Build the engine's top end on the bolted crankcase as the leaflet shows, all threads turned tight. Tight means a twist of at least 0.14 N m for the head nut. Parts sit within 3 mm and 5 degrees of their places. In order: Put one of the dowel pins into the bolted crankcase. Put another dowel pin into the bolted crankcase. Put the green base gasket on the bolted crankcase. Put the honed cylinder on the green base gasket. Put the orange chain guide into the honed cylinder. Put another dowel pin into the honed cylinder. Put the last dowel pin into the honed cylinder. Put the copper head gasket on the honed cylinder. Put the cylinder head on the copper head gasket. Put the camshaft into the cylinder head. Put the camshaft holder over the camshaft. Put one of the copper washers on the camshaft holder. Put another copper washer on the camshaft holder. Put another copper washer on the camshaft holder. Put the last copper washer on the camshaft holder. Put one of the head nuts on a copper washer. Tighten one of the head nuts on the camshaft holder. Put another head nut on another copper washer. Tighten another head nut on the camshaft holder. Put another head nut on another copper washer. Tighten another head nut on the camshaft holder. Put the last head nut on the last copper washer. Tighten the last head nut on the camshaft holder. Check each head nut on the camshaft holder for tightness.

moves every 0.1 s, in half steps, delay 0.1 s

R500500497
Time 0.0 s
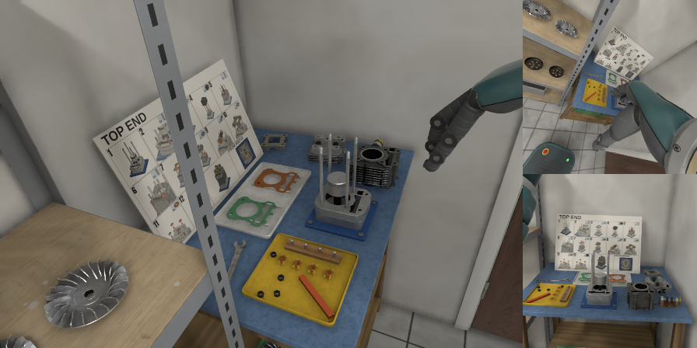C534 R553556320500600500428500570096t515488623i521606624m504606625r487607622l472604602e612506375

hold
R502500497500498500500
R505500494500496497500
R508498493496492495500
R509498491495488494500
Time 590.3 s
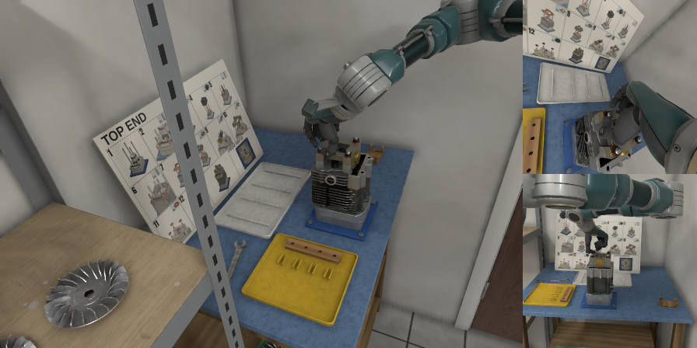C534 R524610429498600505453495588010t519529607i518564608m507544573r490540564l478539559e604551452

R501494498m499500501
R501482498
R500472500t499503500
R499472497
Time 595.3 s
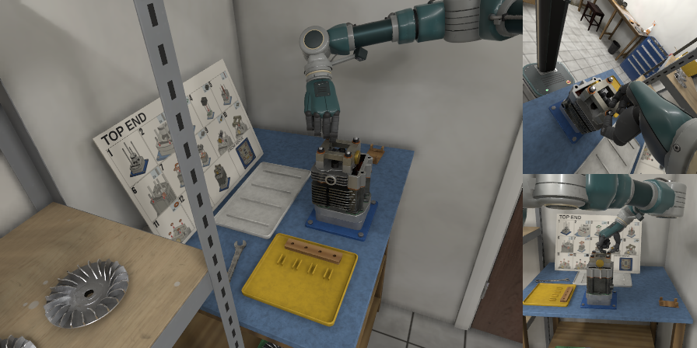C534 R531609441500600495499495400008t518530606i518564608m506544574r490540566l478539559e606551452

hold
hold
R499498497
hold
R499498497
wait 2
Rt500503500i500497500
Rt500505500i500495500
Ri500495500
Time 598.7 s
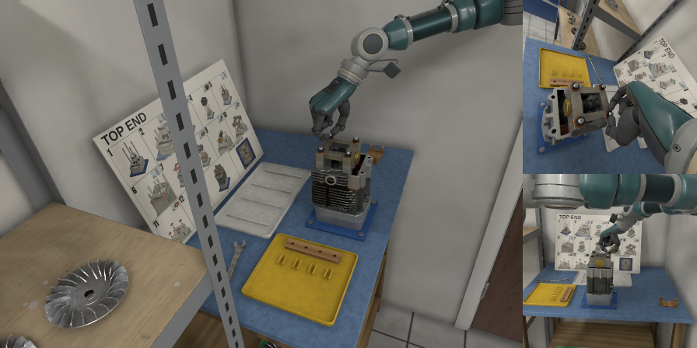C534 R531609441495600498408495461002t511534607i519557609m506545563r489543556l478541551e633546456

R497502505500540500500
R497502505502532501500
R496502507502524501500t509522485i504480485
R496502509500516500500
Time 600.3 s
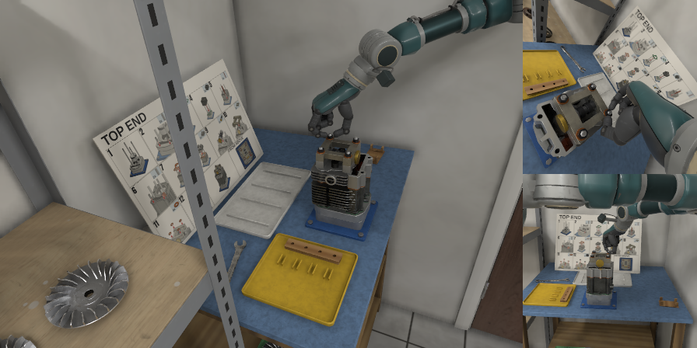C534 R530609442495600499400495493009t517528608i518560607m506545564r490542557l478541552e637545456

Rt501503499i500502500m500500506l501499506
Rm500500506r500500503
Rr500500502l501499504
Rt500501500m500499503r500500502
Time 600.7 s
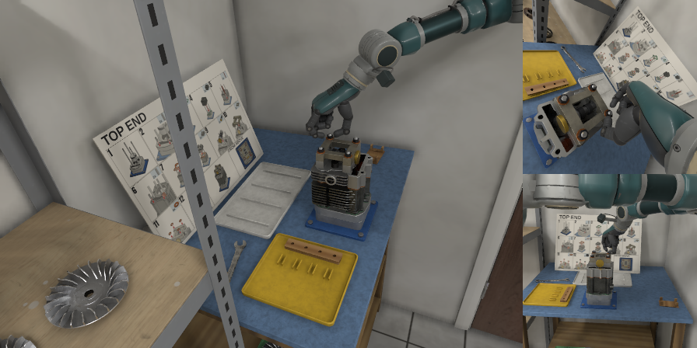C534 R530609442495600499400495493010t518530607i518564608m506544572r490540562l478539558e637545456

Rr500500502
Rr500500502
Rr500500502
R502486497
R502472497
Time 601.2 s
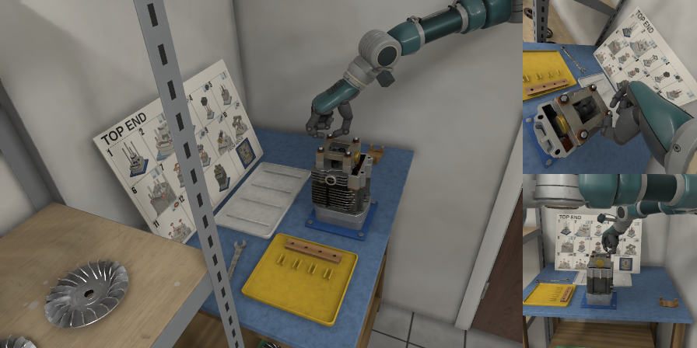C534 R530609442495600499400495492008t518530607i518564608m506543574r490540565l479539559e636545456

R499470497
R499478497
R499486497
R502492497
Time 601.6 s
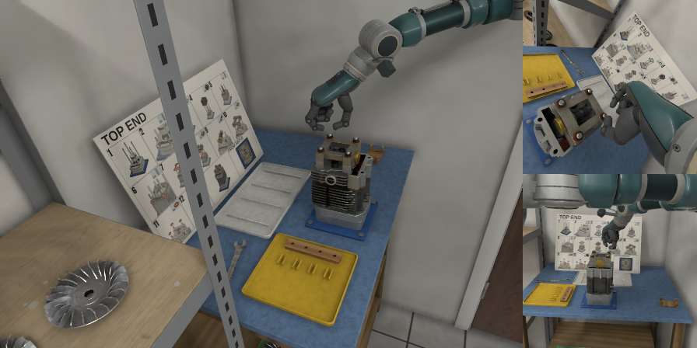C534 R530604442495600499400495492008t517530607i518564608m506543574r490540566l479539559e637544456

hold
hold
hold
R502500494500494500500
R503500492500488500500
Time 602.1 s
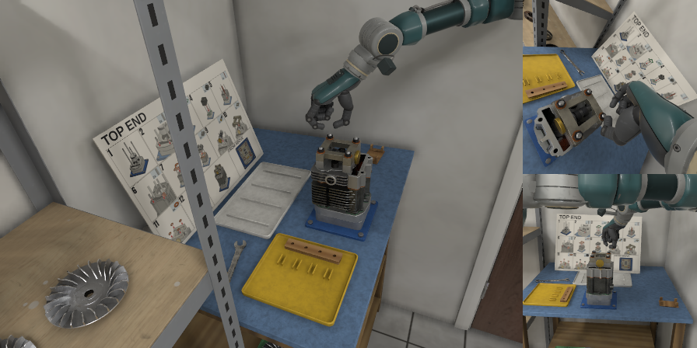C534 R530603442495600499400495492008t517530607i518564608m506543574r490540566l479539559e637543456

R502498494500478500500
R501498496500468500500
R499500497500456500500e484498502
R501504496500448500500
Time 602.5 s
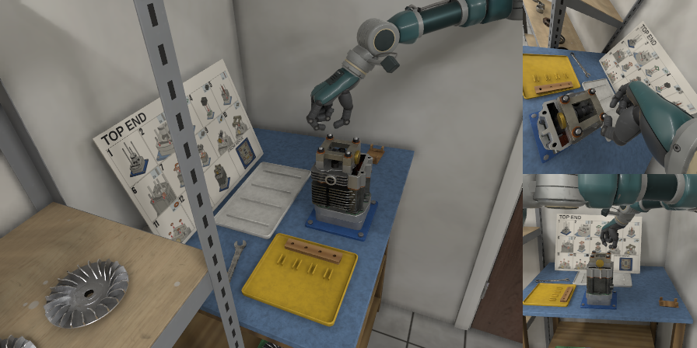C534 R530603441495600499403495477008t517530607i518564608m506543574r490540566l479539559e637544456

R501504496500444500500
R501506496500442500500
R501506496500440500500
R501508496500442500500
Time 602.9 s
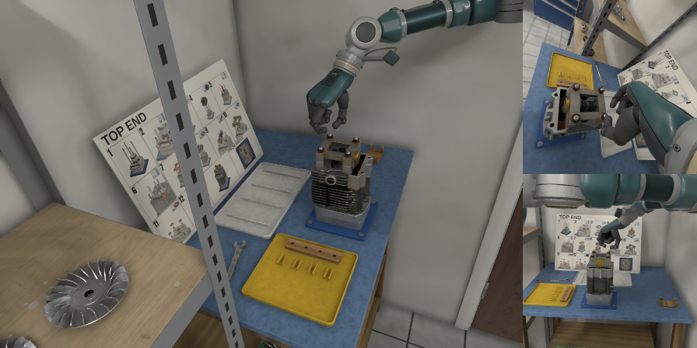C534 R530604441496600497419495441008t517530607i518564608m506543574r490540566l479539559e631545456

R501506496500452500500
R501504496500462500500
R503502495500472500500
R502502497500482500500
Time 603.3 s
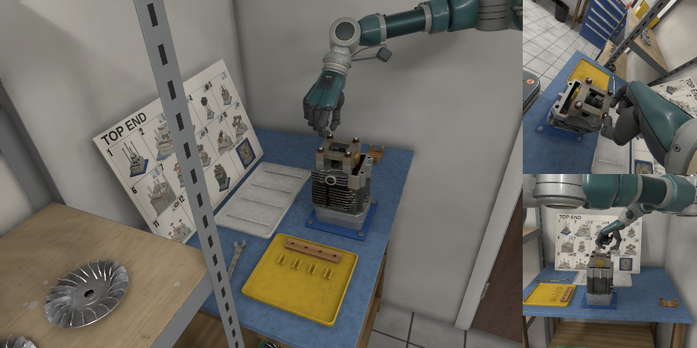C534 R530606441497600496446495416008t517530607i518564608m506543574r490540566l479539559e622548455

R501504498
R501508498
R502510497
R502510497
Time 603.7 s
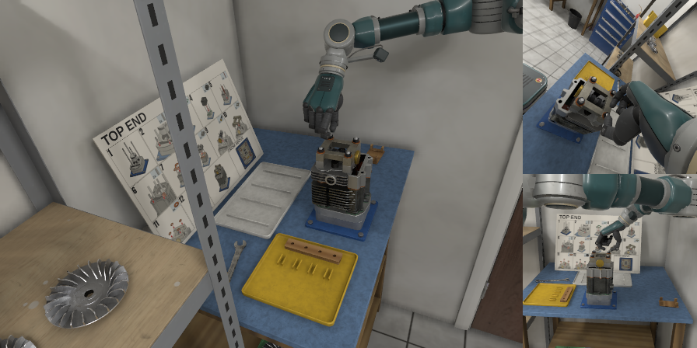C534 R530607440497600495453495412008t517530607i518564608m506543574r490540566l479539559e620549455

R501508496
R499506497e493496500
hold
hold
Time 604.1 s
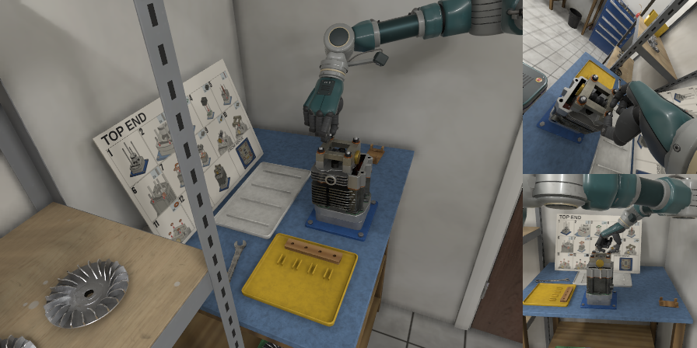C534 R530609440498600495452495412009t517530607i518564608m506543574r490540566l479539559e619549455

R502498497
hold
Ri500498500
Ri500495500
hold
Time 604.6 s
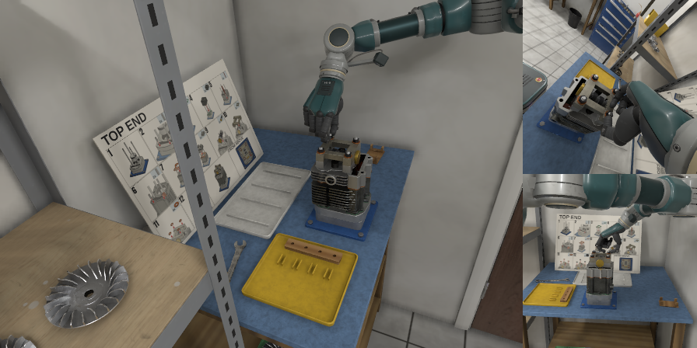C534 R530609440497600495452495412008t517530607i518563608m506543574r490540566l479539559e619549455

Ri500495500
Ri501495500
Ri501495500
Ri501495500
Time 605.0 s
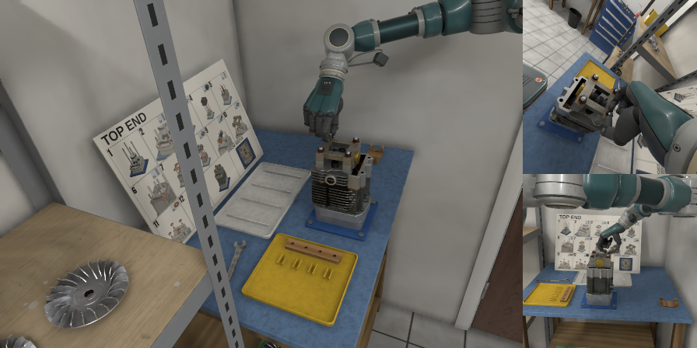C534 R530609440497600495452495412005t517530607i519557608m506543574r490540566l479539559e619549455

Ri500495500
Rt501508497i501494496m500500499r500500499l500500499
Rt502516492i503488490m500500497r500500497l500500498
Rt503523487i505482485l501500497
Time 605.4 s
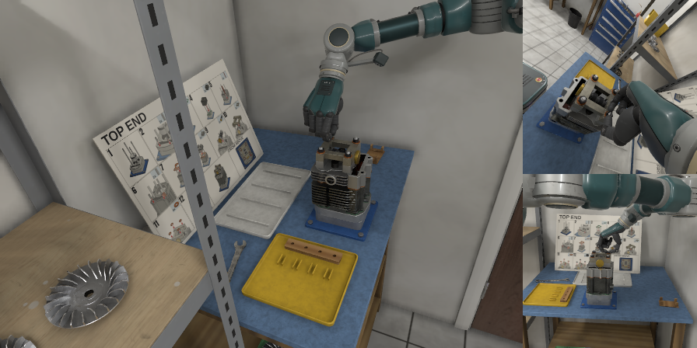C534 R530609440497600495452495412003t518531607i519555609m507543574r490540565l479539559e619549455

R501500496500502500500t503521488m500500497r500500497l501501497
R501500496500508500500t503522487i505478484m500500497r500500497
R501500496500514500500m500500497l501501498
R501500496500520500500m500500497r500500497l500500498
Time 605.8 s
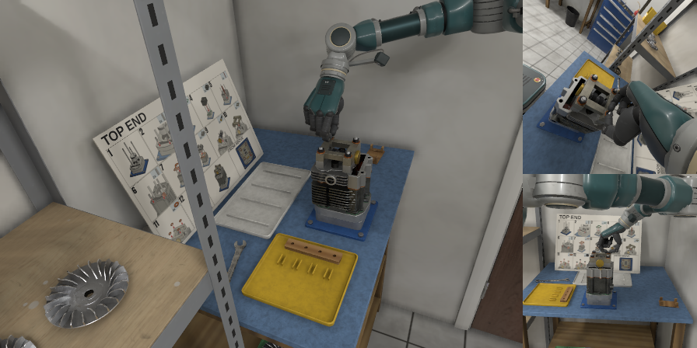C534 R530609441497600495450495413002t517533607i518556609m507543570r490540562l479540556e620549455

R499500497500528500500
R499502497500536500500m500500497r500501497l500500498
R499502497500538500500
R499502497502538501500m500500497r500501498l500501498
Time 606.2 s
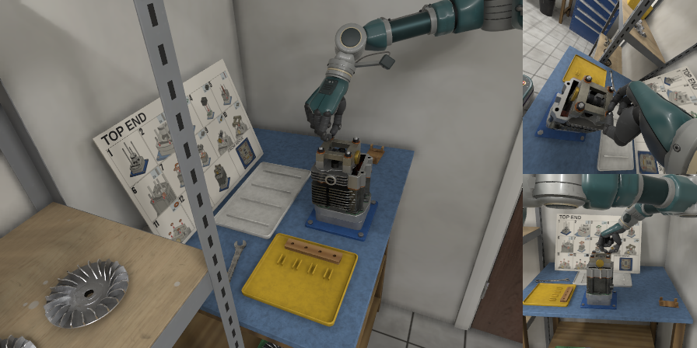C534 R530609441497600496432495427002t515533608i519556609m507543566r490540558l479540553e625548456

R498502499502538501500
R498502499500538500500
R500502500500540500500t508522486m500501499r500501499l500501499
R499502502500538500500
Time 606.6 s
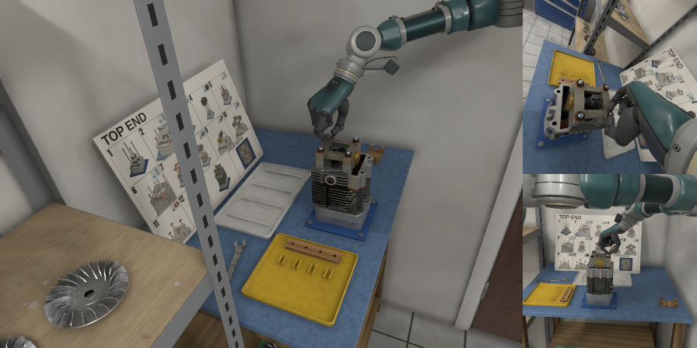C534 R531609441496600497417495445002t512533608i519556609m507543564r490541557l478541552e631547456

R497502501500532500500e514490500
R497502501502526501500t510521485m500501499r499502499
R499502502502520501500
R498502503500514500500
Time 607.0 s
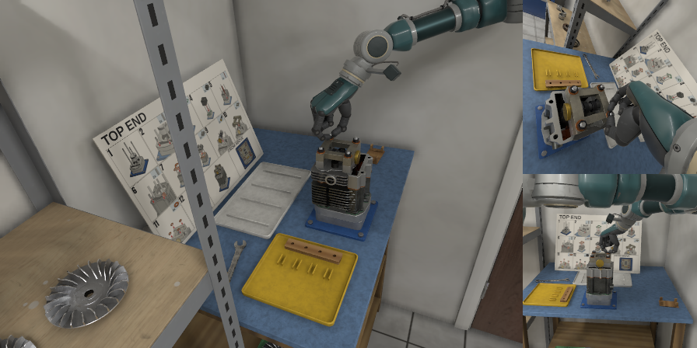C534 R531609440495600498406495465002t512533608i519555609m507545563r490542556l478542551e634545456

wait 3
Rt508517489i503484488
Rt503506497i501494497
Rt500499500i500501500
Rt500498500
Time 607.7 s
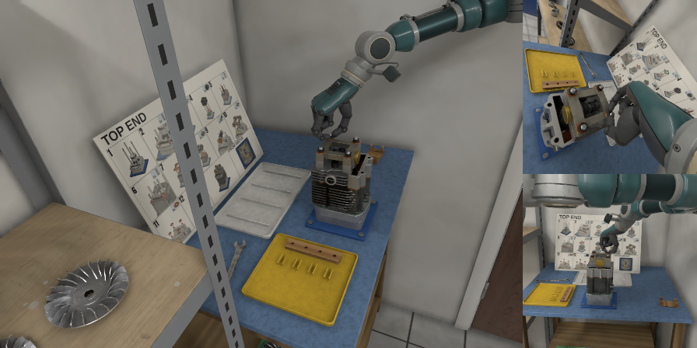C534 R531609440495600498405495471002t513533608i519555609m507545562r490543556l478542551e635544456

Rt499497500i499503500
R500500500t499497500
Rt500495499i499507499m500499502r500499501l500499501
Rt503496499i499508499m500499506r500499502
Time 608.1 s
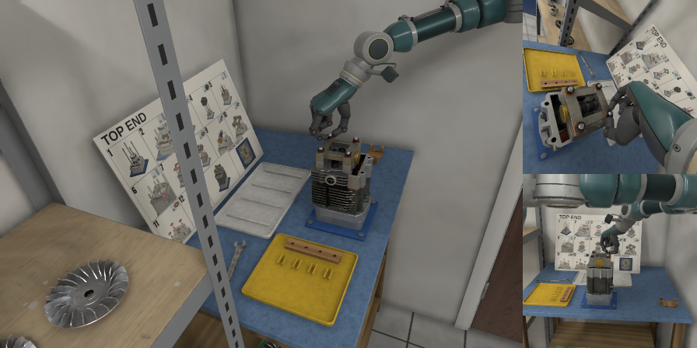C534 R530609441495600498404495471007t512530608i519558609m507545562r490543556l478542551e635545456

Rt504499499i499506499r500498506l501498505
Rt503503499i499501499m500500506r500499504l501499504
Rt502504500m500500506r501497504
Rr500499505l501499504
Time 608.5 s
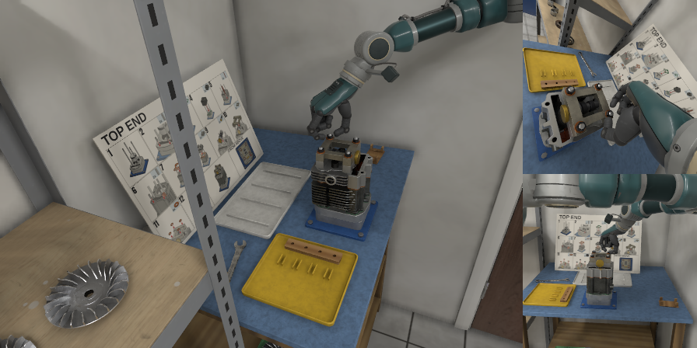C534 R530609441495600498404495471011t516528606i517565608m507544570r490541561l478540555e635544456

Rt501501500m500500503l501499504
Rl501499503
Rl500500501
R501496496m500500501r500500501
R503478492
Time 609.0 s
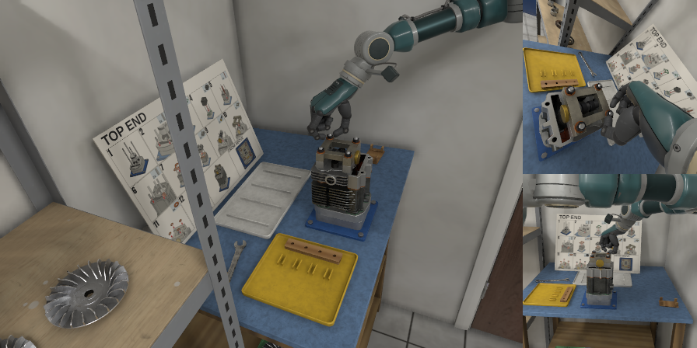C534 R530609441495600498404495471009t517530606i518564608m507544573r490540565l479539559e635544456

R504462486500496500500
R509470465500484500500
R515490445500474500500
R517498435500470500500
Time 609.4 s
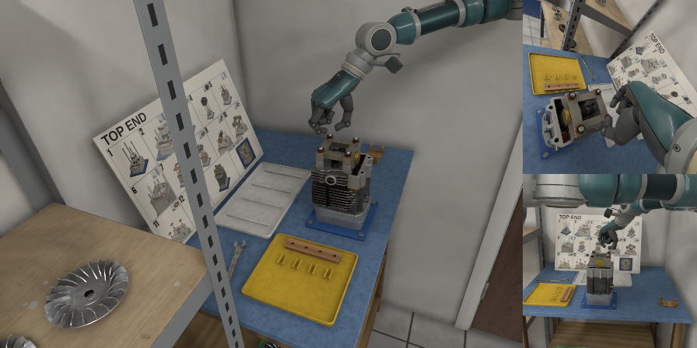C534 R531604438495600498406495466009t517530606i518564608m507544574r490540566l479539559e636543456

R519500436500470500500
R515500445500474500500
R512500457500480500500
R506500473500488500500e494494501
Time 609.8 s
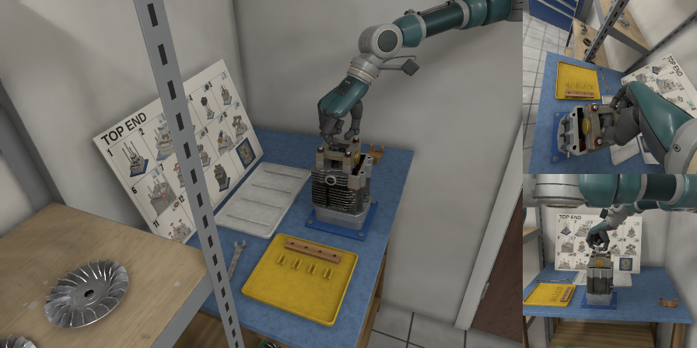C534 R535604426495600498415495447009t517530606i518564608m507544574r490540566l479539559e636544456

R504500486
hold
hold
hold
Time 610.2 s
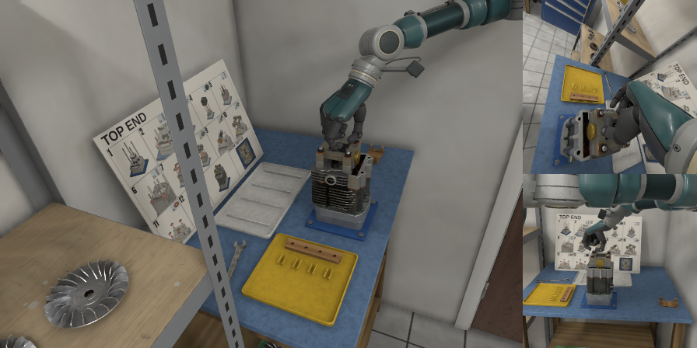C534 R536604422495600497418495443009t517530606i518564608m507544574r490540566l479539559e635543456

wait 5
R504502491500496500500
R506506484
R506508484500496500500
R505506489
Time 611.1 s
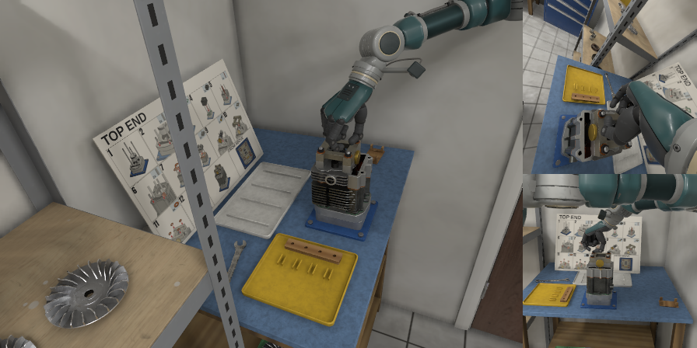C534 R536605421496600497419495442009t517530606i518564608m507544574r490540566l479539559e635544456

R504504493500498500500
R503508495
R502514497
R499518497
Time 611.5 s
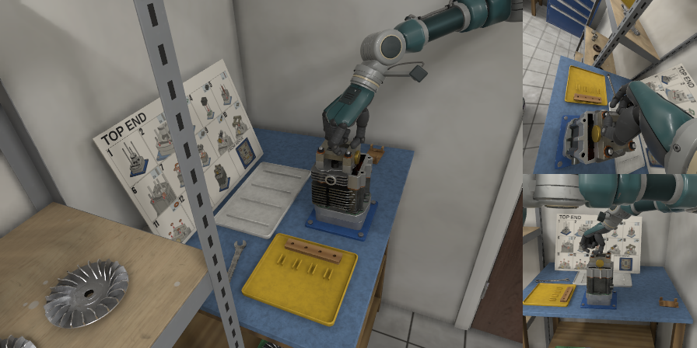C534 R537607420496600497420495440009t517530606i518564608m507544574r490540566l479539559e635544456

R501512498
R502504497
hold
hold
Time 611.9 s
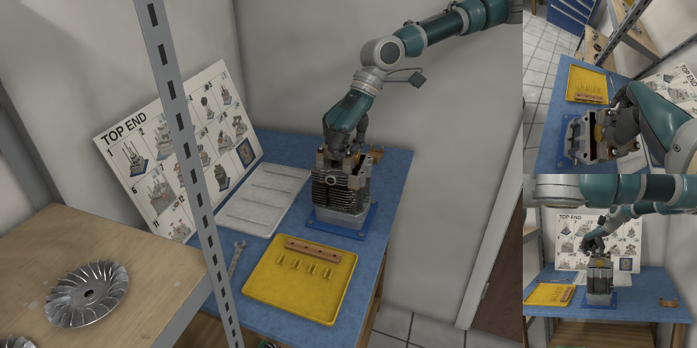C534 R537609420496600497420495440009t517530606i518564608m507544574r490540566l479539559e634545456

Rt500503500i500497500
Rt500505500i500495500
hold
Rt500502500i500495500
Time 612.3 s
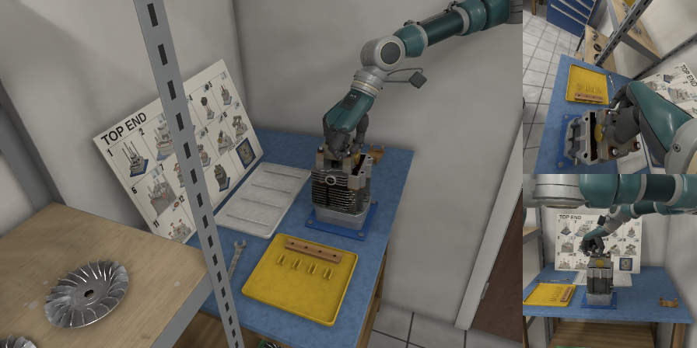C534 R537609420496600497420495440005t517532606i518562608m507544574r490540566l479539559e635545456

Rt500497500i500495500
Ri500495500
Rt501503498i501497498
Rt501513494i502490493m500500497r500501498l500501498
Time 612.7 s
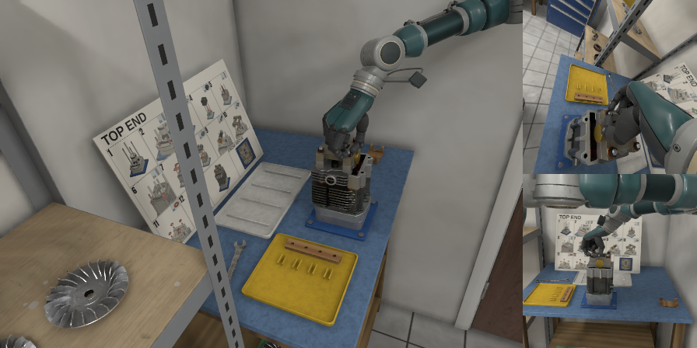C534 R537609420496600497420495440004t517531607i518557609m507544574r490540566l479539559e634545456

Rt503520489i504484488r500500497l501500497
Rt502520488i504482487m500500497l501501497
Rt503521487i505480486m500500497r500500497l501501497
R499500497500504500500m500500497r500500497
